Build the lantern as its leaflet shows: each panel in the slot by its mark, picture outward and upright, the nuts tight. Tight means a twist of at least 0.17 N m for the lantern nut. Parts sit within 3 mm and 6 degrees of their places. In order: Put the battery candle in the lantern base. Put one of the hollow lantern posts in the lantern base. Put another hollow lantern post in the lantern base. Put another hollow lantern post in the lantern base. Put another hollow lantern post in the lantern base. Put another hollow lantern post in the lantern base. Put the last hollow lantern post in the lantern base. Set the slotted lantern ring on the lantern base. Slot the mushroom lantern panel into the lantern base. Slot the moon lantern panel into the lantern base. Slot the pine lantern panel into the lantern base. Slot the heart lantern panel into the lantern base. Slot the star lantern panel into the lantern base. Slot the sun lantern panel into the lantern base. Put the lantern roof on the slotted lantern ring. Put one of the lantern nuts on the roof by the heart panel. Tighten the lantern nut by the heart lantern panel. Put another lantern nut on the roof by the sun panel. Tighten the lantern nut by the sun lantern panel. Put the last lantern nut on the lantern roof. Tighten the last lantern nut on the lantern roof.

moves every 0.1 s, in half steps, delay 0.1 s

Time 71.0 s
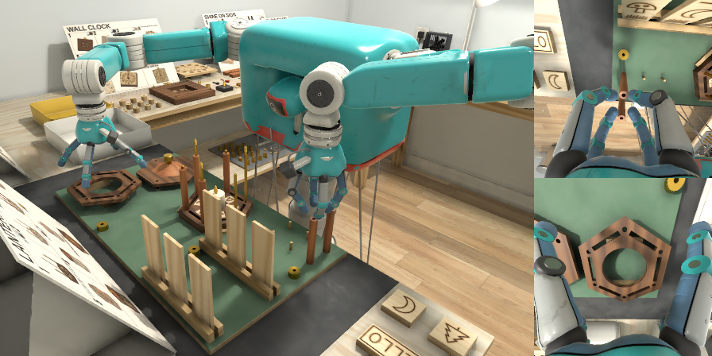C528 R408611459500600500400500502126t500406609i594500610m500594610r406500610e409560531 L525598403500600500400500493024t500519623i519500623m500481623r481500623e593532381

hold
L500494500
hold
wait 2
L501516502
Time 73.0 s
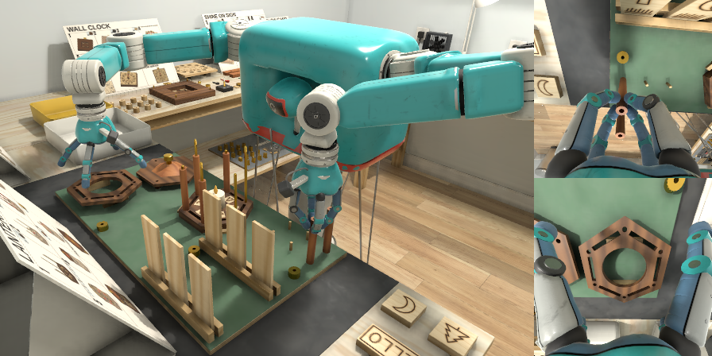C528 R408611459500600500400500502126t500406609i594500610m500594610r406500610e409560531 L524607403500600500400500494011t500511625i514500624m500486625r488500624e591534380

Lt500495498i496500498m500507497r504500498
L501488502t500495498
L501468502i496500498m500506498
L499442506500506500500
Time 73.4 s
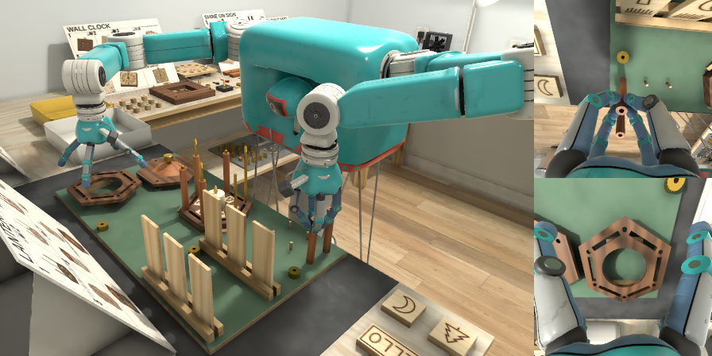C528 R408611459500600500400500502126t500406609i594500610m500594610r406500610e409560531 L524605403500600500400500494010t500511624i513500624m500487624r489500624e591533381

L492418513500518500500
L479414532500542500500
L462428557500574500500
L448440572500596500500e421472502
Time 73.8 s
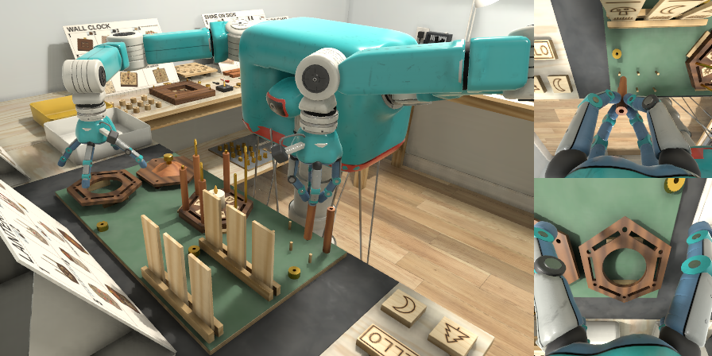C528 R409611459500600500400500502126t500406609i594500610m500594610r406500610e409560531 L521590408500600500401500517010t500510624i513500623m500486624r489500624e587528382

L446444575502602499500e413474505
L447444577502602499500e412476511
L448444576500602500500
L447442574501602502500
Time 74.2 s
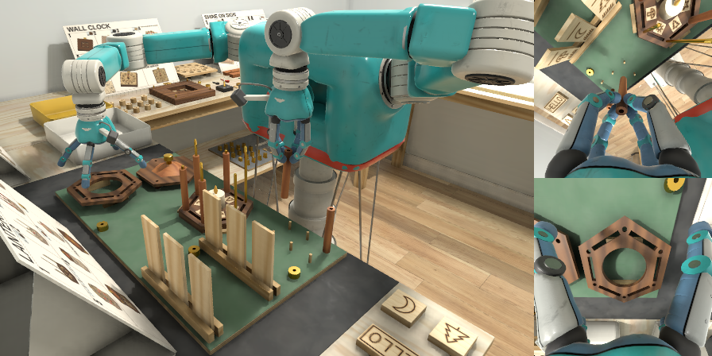C528 R408611459500600500400500502126t500406609i594500610m500594610r406500610e409560531 L509578424501600500440500580010t500510624i513500623m500486624r489500624e567522384

L447444574501602502500
L447444574500600500500
L448444576500602500500e411486541
L454460567500588500500e427488539
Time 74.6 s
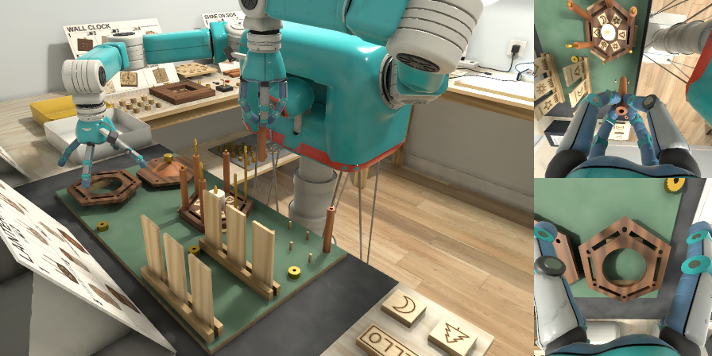C528 R408611459500600500400500502126t500406609i594500610m500594610r406500610e409560531 L498566440500600500512500599010t500510624i513500623m500486624r489500624e548519391

L469492546500564500500
L484508526501538502500
L494506509
L501498504500502500500
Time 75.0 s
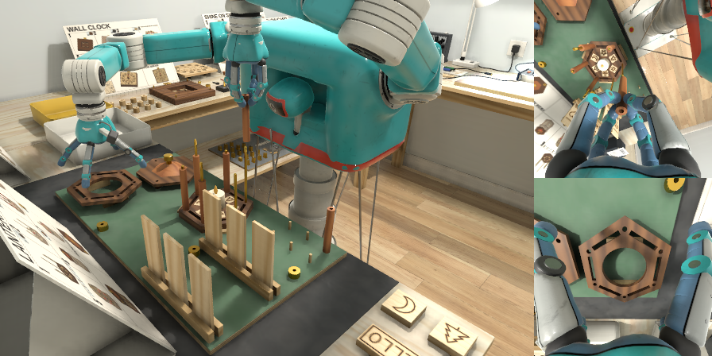C528 R408611459500600500400500502126t500406609i594500610m500594610r406500610e409560531 L492565448500600500551500586010t500510624i513500623m500486624r489500624e540520395

hold
L501498502
L502502499
L502510496
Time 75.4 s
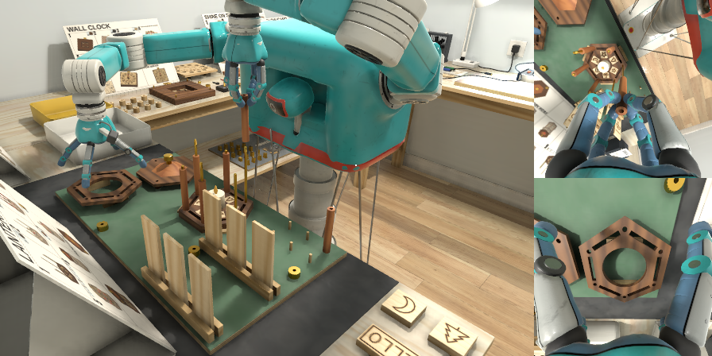C528 R408611459500600500400500501126t500406609i594500610m500594610r406500610e409560531 L492565449500600500551500586010t500510624i513500623m500486624r489500624e540521395

L502512496
L502510499t500497499i496499498m500507497r504499498
L501508502
L501506502
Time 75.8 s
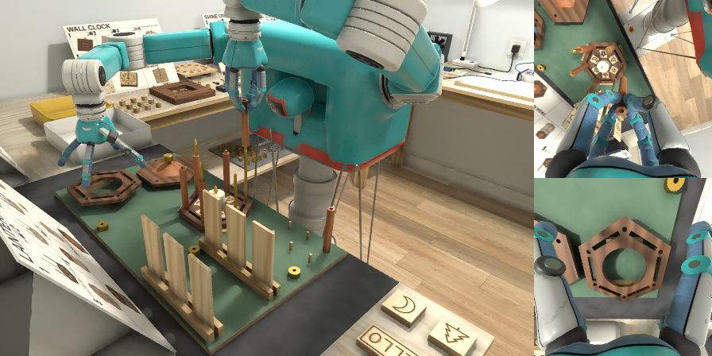C528 R408611459500600500400500501126t500406609i594500610m500594610r406500610e409560531 L492568448500600500551500586010t500511624i513500623m500487624r489500624e540522394

L501504502
hold
hold
hold
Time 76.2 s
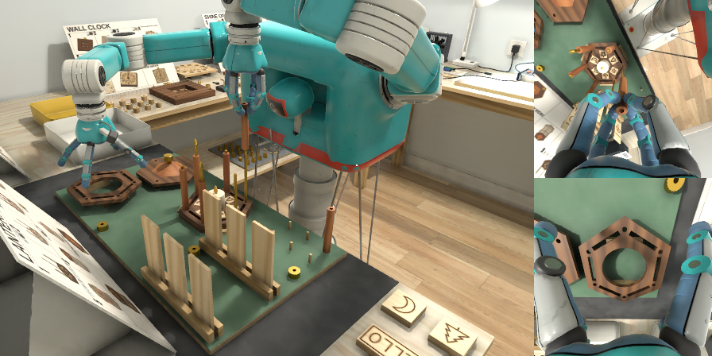C528 R408611459500600500400500502126t500406609i594500610m500594610r406500610e409560531 L492569448500600500551500586010t500511624i513500623m500487624r489500623e540523394

hold
hold
L503498500
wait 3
L503516505
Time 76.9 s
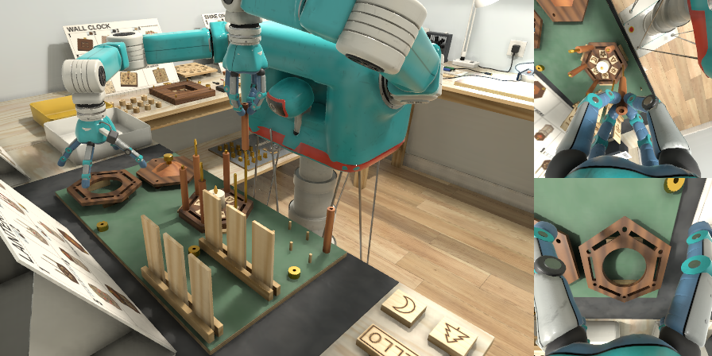C528 R408611459500600500400500502126t500406609i594500610m500594610r406500610e409560531 L492569448500600500551500586010t500511624i513500623m500487624r489500623e540523394

L505534507
L503546505
L502550503
L502552503
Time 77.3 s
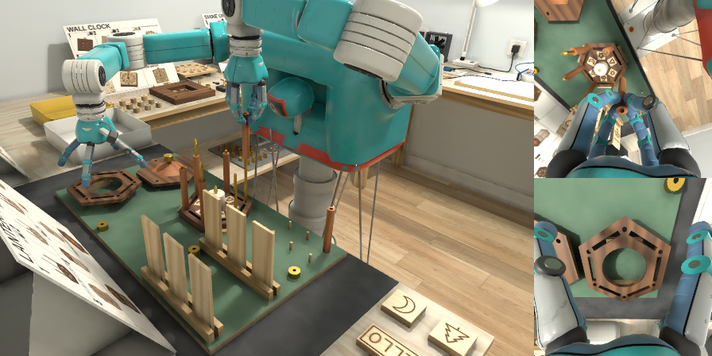C528 R408611459500600500400500502126t500406609i594500610m500594610r406500610e409560531 L492577448500600500551500586010t500511624i513500623m500487624r489500623e538528393

L502556503
L501558502
L501558502e492528496
L501558502
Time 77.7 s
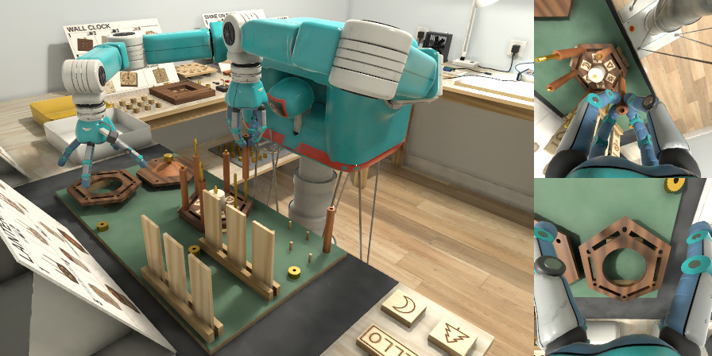C528 R408611459500600500400500501126t500406609i594500610m500594610r406500610e409560531 L492590449500600500551500586010t500511624i513500623m500487624r489500623e537534391

L501556502
L501548502
L501536502
L501518502
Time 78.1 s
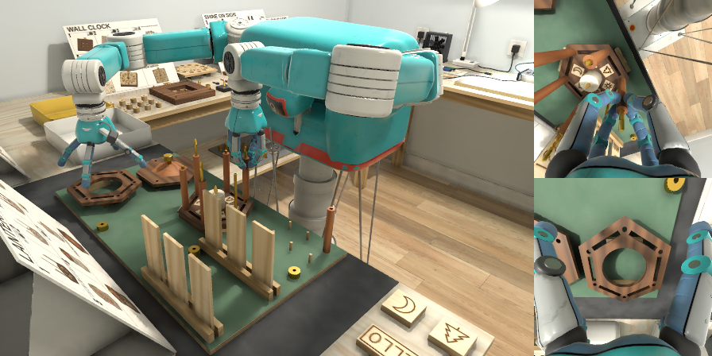C528 R408611459500600500400500502126t500406609i594500610m500594610r406500610e409560531 L492601449500600500551500586010t500511624i513500623m500487624r489500623e535540391

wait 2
Lt500497499i498499499m500505498r503499499
Lt500499500i499500500m500502500r501500500
Lt500501500i501500500m500499500r499500500
Lt500502500i502500500m500498500r498500500
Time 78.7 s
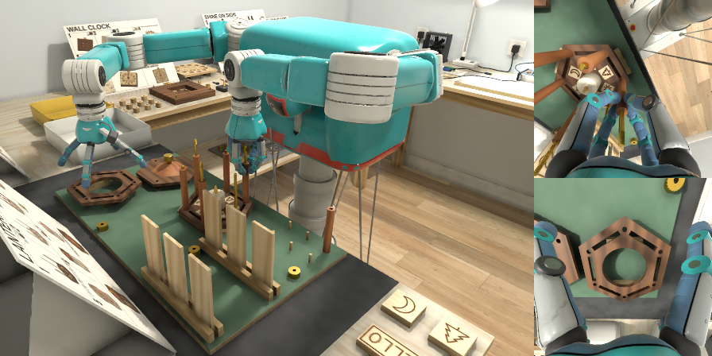C528 R408611459500600500400500502126t500406609i594500610m500594610r406500610e409560531 L492603449500600500551500586012t500511625i514500623m500486625r488500624e535541391

Lt500504500i503500500m500497500r497500500
Lt500505500i505500500m500496500r495500500
Lt500507499i505500500m500495499r494500500
Lt500504499i503500500m500497499
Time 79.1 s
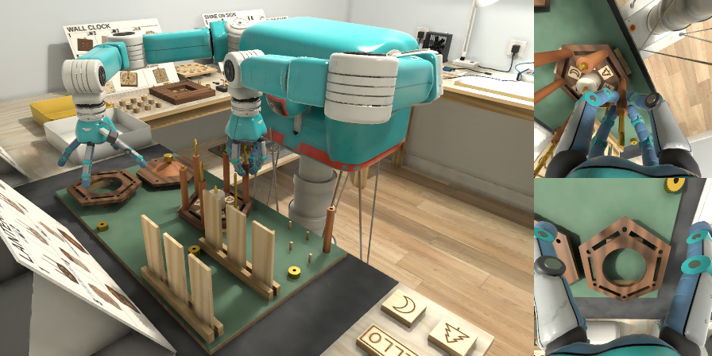C528 R408611459500600500400500501126t500406609i594500610m500594610r406500610e409560531 L492603449500600500551500586021t500517624i518500623m500482624r484500624e535541391

Li501500500
hold
L501492502
L501470502
L503442500
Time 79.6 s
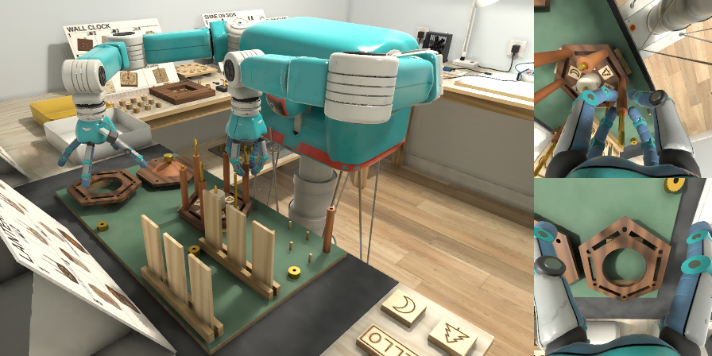C528 R408611459500600500400500501126t500406609i594500610m500594610r406500610e409560531 L492602449500600500551500586024t500519624i519500623m500481624r481500624e535540391

L504412499500498500500
L511398492500494500500
L538426468500478500500e557452484
L567468442500458500500
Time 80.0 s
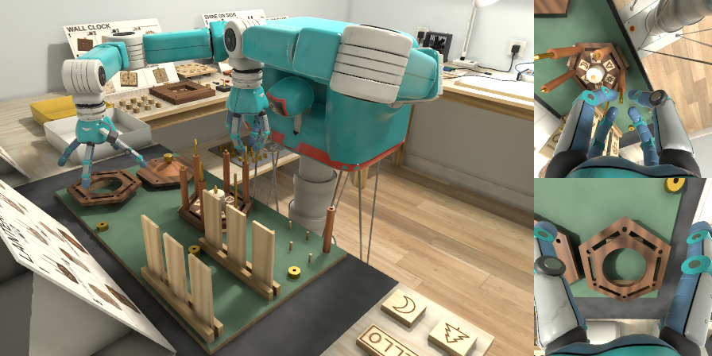C528 R408611459500600500400500501126t500406609i594500610m500594610r406500610e409560531 L494584447500600500547500588024t500519624i519500623m500481624r481500624e542529390

L584508428500448500500
L585530427500448500500
L585540427500448500500
L585542427499446498500
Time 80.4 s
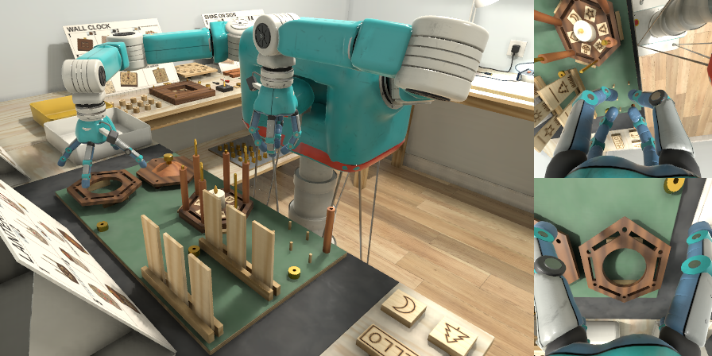C528 R408611459500600500400500501126t500406609i594500610m500594610r406500610e409560531 L511587432499600500512500599024t500519624i519500623m500481624r481500624e568531381

L585542427500446497500
L582538429500450500500e629510506
L569530441500458500500e606504515
L553522457499468498500e579500515
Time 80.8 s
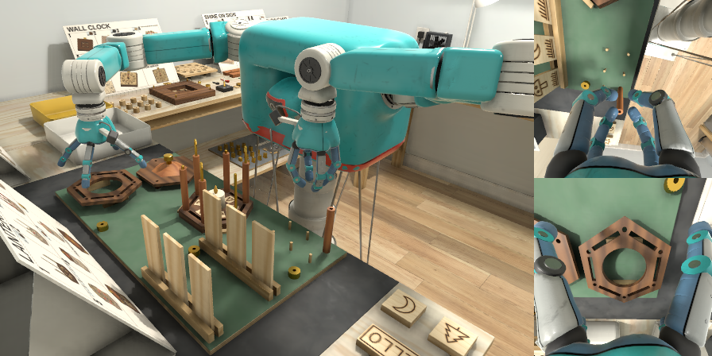C528 R408611459500600500400500502126t500406609i594500610m500594610r406500610e409560531 L529596416500600500473500596024t500519624i519500623m500481624r481500624e594534381

L528510477499482498500e539502509
L510500493
hold
hold
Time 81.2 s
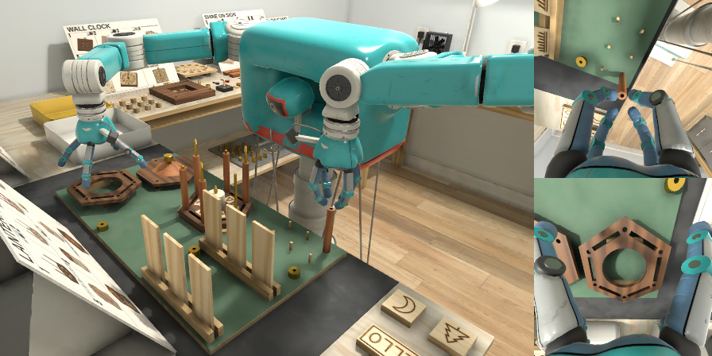C528 R408611459500600500400500502126t500406609i594500610m500594610r406500610e409560531 L534599411500600500463500593024t500519624i519500623m500481624r481500624e600534382

L498514501
L497530500
L498536501
L500528500
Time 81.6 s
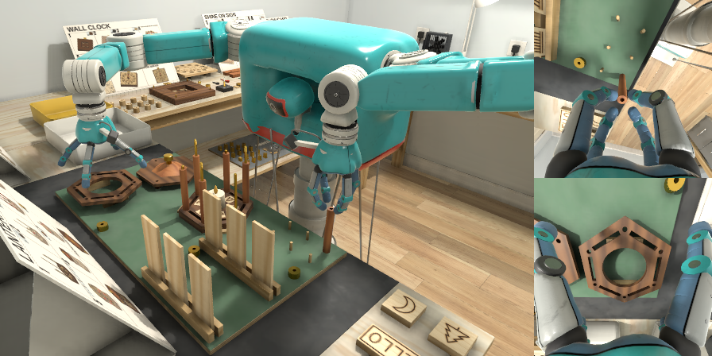C528 R408611459500600500400500502126t500406609i594500610m500594610r406500610e409560531 L533603411500600500463500593024t500519624i519500623m500481624r481500624e598537381

L501514502
hold
L501498502
hold
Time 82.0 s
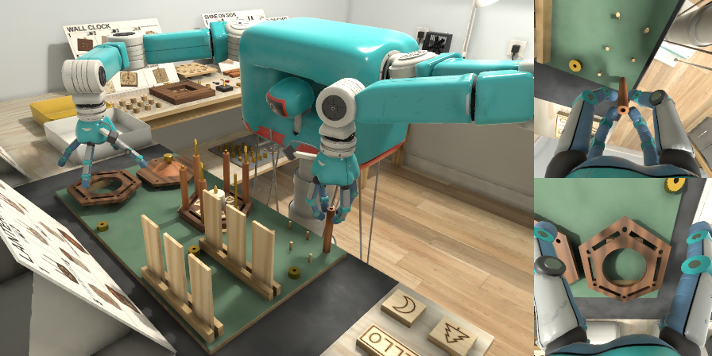C528 R408611459500600500400500502126t500406609i594500610m500594610r406500610e409560531 L533607411500600500463500593024t500519624i519500623m500481624r481500624e597538381

Lt500495500i496500500m500505500r505500500
Lt500494500i495500500m500506500r506500500
Lt500494500i495500500m500506500r506500500
Lt500494499i495500499m500507499r507500499
Lt500494499i495500499m500506499r507500499
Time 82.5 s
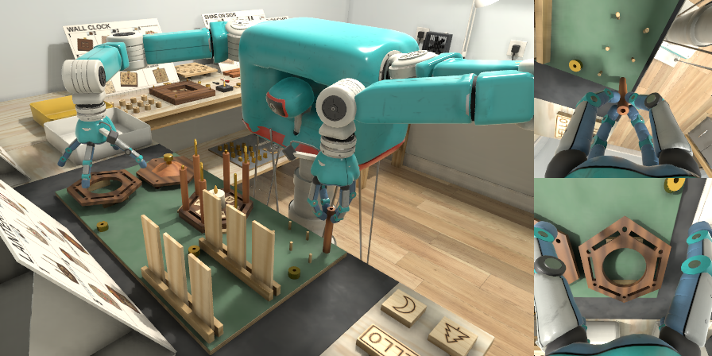C528 R408611459500600500400500502126t500406609i594500610m500594610r406500610e409560531 L533607411500600500463500593012t500512624i514500623m500487624r487500624e597538381

Lt500499499i495500500m500502499r504500499
Lt500497499i497500499m500505498r504500498
Lt500497498i497500498m500506497r505500497
hold
Lr504500498
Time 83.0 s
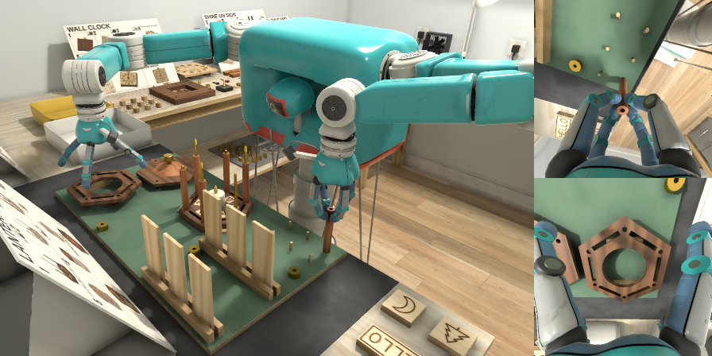C528 R408611459500600500400500502126t500406609i594500610m500594610r406500610e409560531 L533607411500600500463500593010t500511624i513500623m500488624r488500624e597538381

L501494502m500505498
L501478502
L501458502
L497436502500496500500
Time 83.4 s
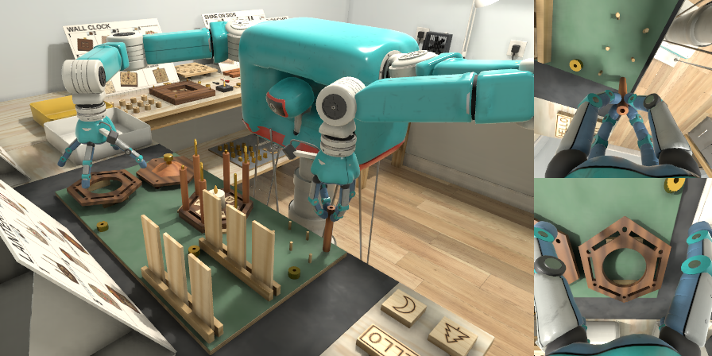C528 R408611459500600500400500502126t500406609i594500610m500594610r406500610e409560531 L533604411500600500463500593010t500511623i513500623m500488624r488500624e598537381

L486422508500490500500
L455424522500468500500
L423436537500444500500e405466491
L405444543500432500500
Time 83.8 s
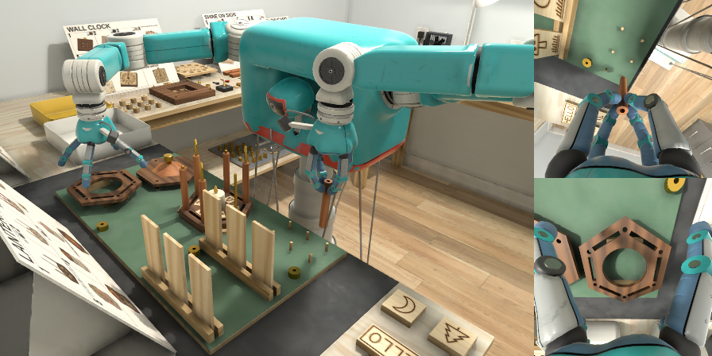C528 R409611459500600500400500502126t500406609i594500610m500594610r406500610e409560531 L527589414500600500448500585010t500511623i513500623m500488624r488500624e588530381

L402444545500428500500
L405444546500428500500
L406444544498428501500
L405446546498428501500
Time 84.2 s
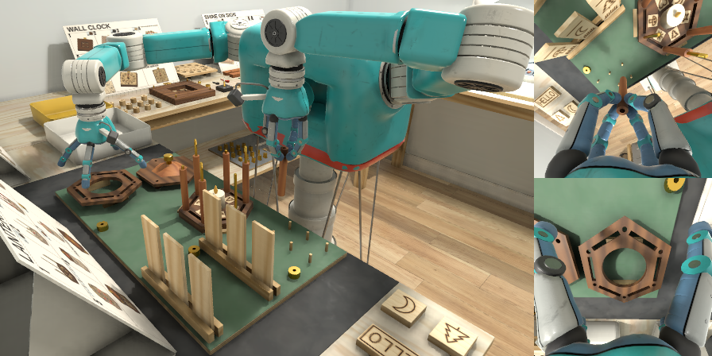C528 R408611459500600500400500502126t500406609i594500610m500594610r406500610e409560531 L506578424500600500412500547010t500511623i513500623m500488624r488500624e563523384

L411452544498432501500e412460545
L433478533500450503500e437474535
L459504522500468503500
L483510510501484502500
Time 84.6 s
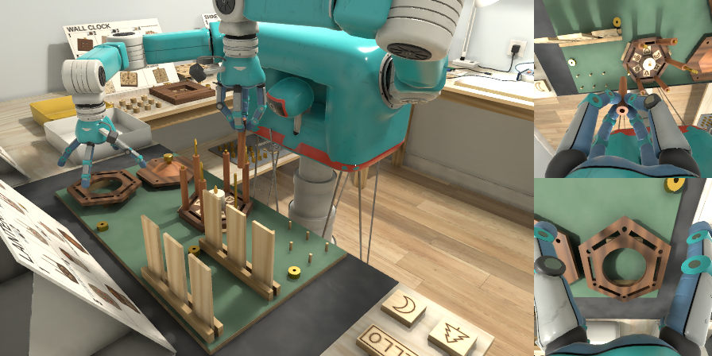C528 R408611459500600500400500502126t500406609i594500610m500594610r406500610e409560531 L489571432500600500400500506010t500511623i513500623m500488624r488500624e548518392

hold
hold
hold
L504504499
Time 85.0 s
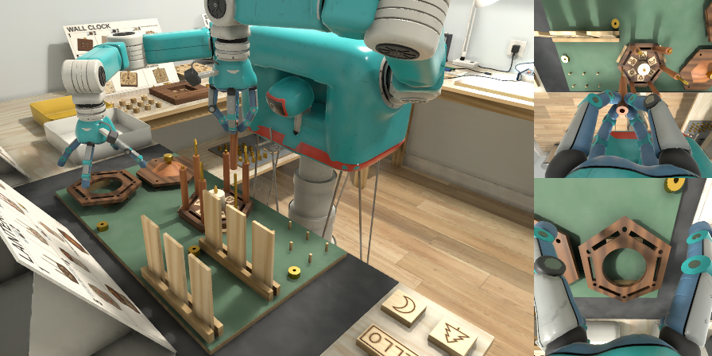C528 R408611459500600500400500501126t500406609i594500610m500594610r406500610e409560531 L487572433500600500400500501010t500511623i513500623m500488624r488500624e548518392

L507512500
L506512501
L503508500
L501508502
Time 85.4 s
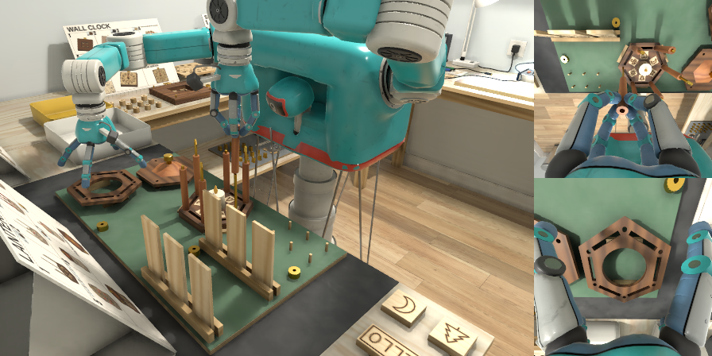C528 R408611459500600500400500502126t500406609i594500610m500594610r406500610e409560531 L488575432500600500400500501010t500511623i513500623m500488624r488500624e548519391

L501506502
L501502502
hold
hold
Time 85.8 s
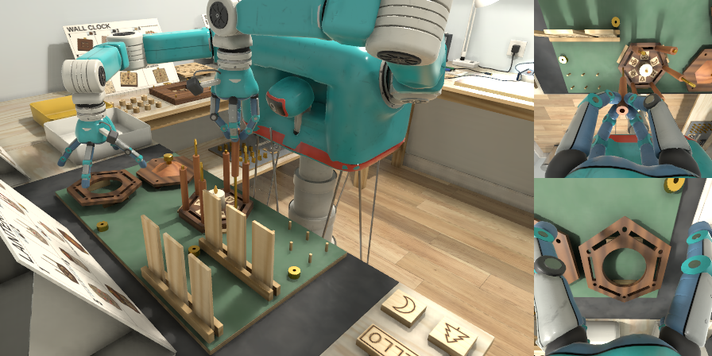C528 R408611459500600500400500502126t500406609i594500610m500594610r406500610e409560531 L488576432500600500400500502010t500511623i513500623m500488624r488500624e548520391

R497526502498500501500 L500514500
R495552503 L498532501
R497558502 L498544501
R498546501497500500500 L500546500
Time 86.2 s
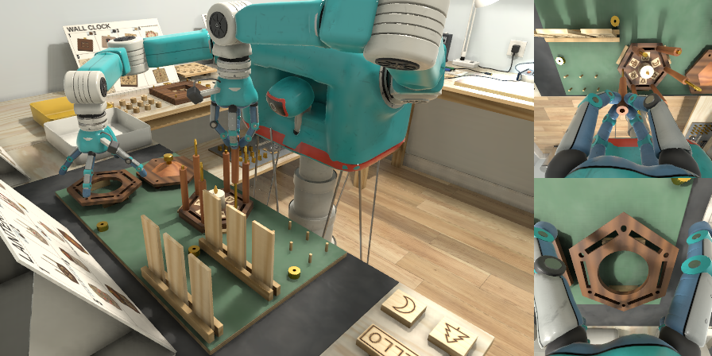C528 R407620459500600500400500502126t500406609i594500610m500594610r406500610e409564532 L487583432500600500400500501010t500511623i513500623m500488624r488500624e547523390

R501526502 L500550500
L501554502
L503556500
L502552499
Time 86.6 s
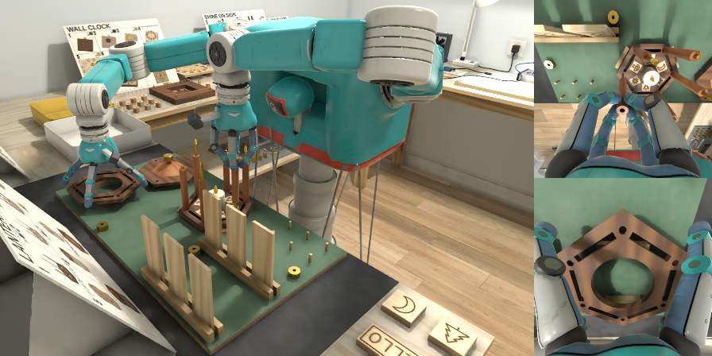C528 R407623459500600499400500502126t500406609i594500610m500594610r406500610e409567532 L487595432500600501400500501010t500511623i513500623m500488624r488500624e545529389

L500544500
L500534500
L503518500
hold
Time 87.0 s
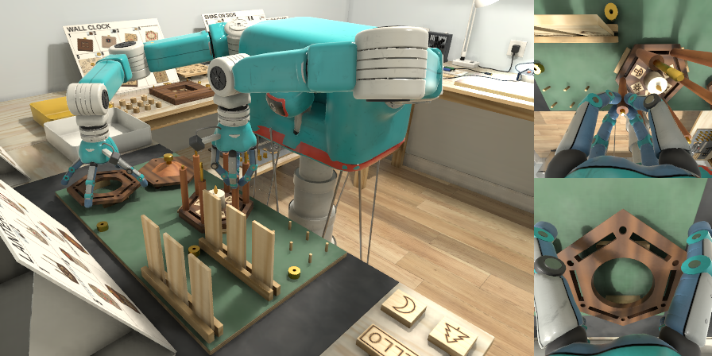C528 R407623459500600499400500502126t500406609i594500610m500594610r406500610e409567532 L487602432500600501400500502010t500511623i513500623m500488624r488500624e543533388

L501498502
hold
Rt500504504i497500502m500497502r503500502 Lt500498499m500504498r503500499
Rt500505504i496500502m500496502r504500502 Lt500499500i499500500m500501500r501500500
Rt500506504i496500502m500496502r504500502 Lt500501500i501500500m500499500r499500500
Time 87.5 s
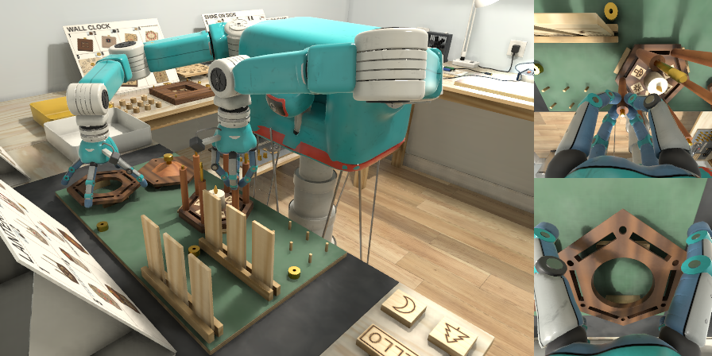C528 R407623459500600499400500502126t500409612i592500611m500592611r408500611e409567532 L487602432499600500400499501011t500512623i513500623m500487624r488500624e543533388

Rt500507504i496500502m500496502r504500502 Lt500502500i502500500m500498500r498500500
Rt500505504i496500503m500496503r504500503 Lt500504500i504500500m500497500r497500500
Ri495500504m500495504r505500504 Lt500505500i505500500m500495500r495500500
Rt500503503i495500504m500495504r505500504 Lt500505500m500495500r494500500
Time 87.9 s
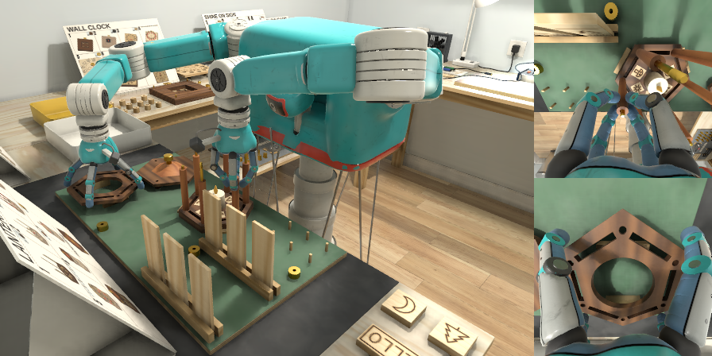C528 R407623459500600499400500502126t500416616i587500614m500587614r413500614e409567532 L487603432499600501400499501018t500516624i516500623m500484624r485500624e543533388

Rt500505503i495500504m500495504r505500504 Lm500497499r496500499
Rt500505503i494500504m500494504r506500504
Rt500500499i494500504m500493504r506500504
Rt500501500i496500502m500495502r505500502 L501492502
Rt500506503i490500505m500489505r511500505 L501472502e502480506
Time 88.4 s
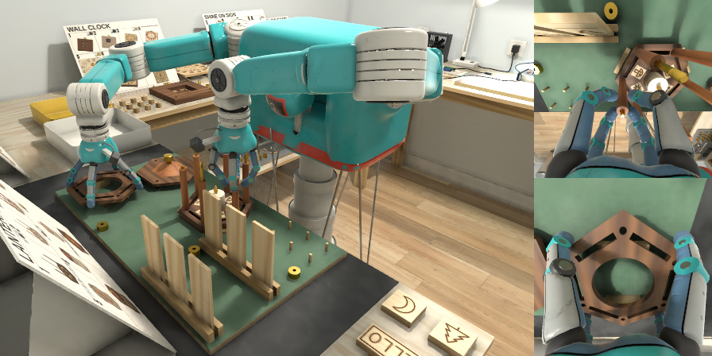C528 R407623459500600499400500502126t500418617i583500618m500583618r417500618e409566532 L487602432500600501400499501024t500519624i519500623m500482623r481500623e543533388

Rt500511506i483500507m500483507r517500507 L502450496
Rt500513505i480500507m500481507r520500507 L510434476
R501496502t500512505r519500507 L518432450
R501472502 L526450423499500498500
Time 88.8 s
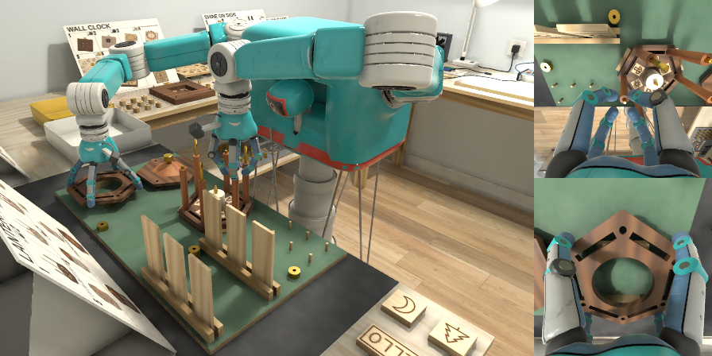C528 R407623459500600499400500502126t500420618i581500618m500581618r419500618e409566532 L488592428499600500400499501024t500519624i519500623m500481623r481500623e550527387

R501442502m500482507 L531472402
R502408499 L535484394
R504384499 L538486392
R520380498e501436487 L537486393
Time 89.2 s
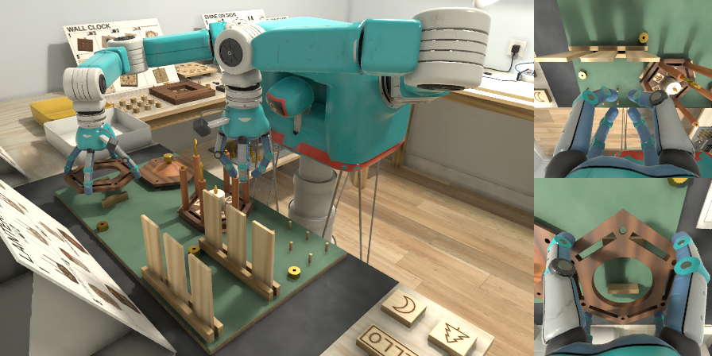C528 R408609459500600499400500501126t500420618i581500618m500581618r419500618e408558532 L495586407500600500400500501024t500519624i519500623m500481623r481500623e565528382

R543390494 L536486398
R575420488 L529488416e539500497
R603450486503500500500 L520490439
R617470485 L511494467
